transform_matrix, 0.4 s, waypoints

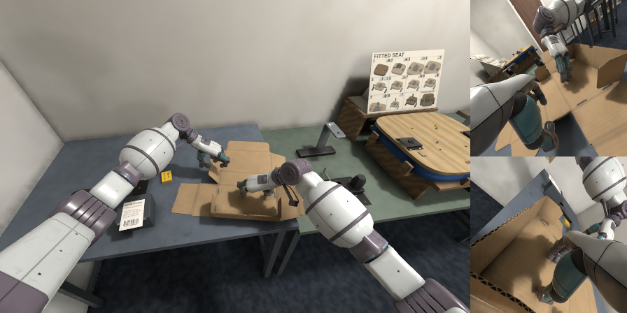R 671 -34 25, 35 2 -94, 1 100 3, 72, tips 22 12 153, 30 105 154, 6 105 155. L 768 152 65, 1 -13 -99, 0 99 -13, 27, tips 24 -25 132, 25 -91 135, 9 -54 93. Base. Head 5 44. Camera 143 8 741, 72 6 -69, 9 -100 0
right matrix: -0.937 0.013 0.348 0.671 0.022 1.000 0.022 -0.034 -0.347 0.028 -0.937 0.025; gripper: 0.072; thumb: 0.022 0.012 0.153; index: 0.030 0.105 0.154; middle: 0.006 0.105 0.155
left matrix: -1.000 0.002 0.006 0.768 0.001 0.991 -0.134 0.152 -0.006 -0.134 -0.991 0.065; gripper: 0.027; thumb: 0.024 -0.025 0.132; index: 0.025 -0.091 0.135; middle: 0.009 -0.054 0.093
base: 0.000 0.000 0.000
head: 0.086 0.768

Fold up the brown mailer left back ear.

right matrix: -0.938 0.021 0.346 0.675 0.021 1.000 -0.002 -0.038 -0.346 0.005 -0.938 0.009; gripper: 0.073; thumb: 0.022 0.011 0.154; index: 0.030 0.104 0.154; middle: 0.006 0.104 0.154
left matrix: -1.000 0.002 -0.003 0.769 0.003 0.990 -0.140 0.087 0.002 -0.141 -0.990 0.071; gripper: 0.025; thumb: 0.025 -0.028 0.133; index: 0.024 -0.092 0.135
base: 0.000 0.000 -0.001
